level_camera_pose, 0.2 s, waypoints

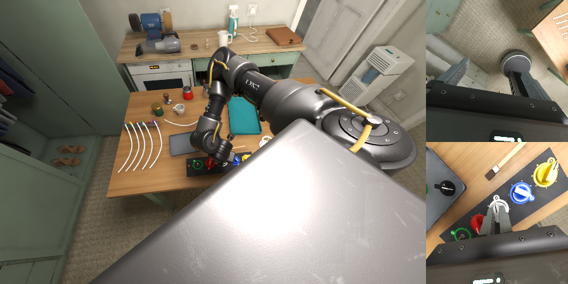R 48 675 338, 11 94 32, 95 0 -30, 11. L -598 336 -35, 0 100 0, 78 0 62, 110. Base. Head -38 57. Camera 746, 0 84 54, 100 0 0
R512669335511594532595500470011 L351584241500600500578500562110 B500500500 E500500

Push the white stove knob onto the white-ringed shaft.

R512669335510594532595501469000 E501500
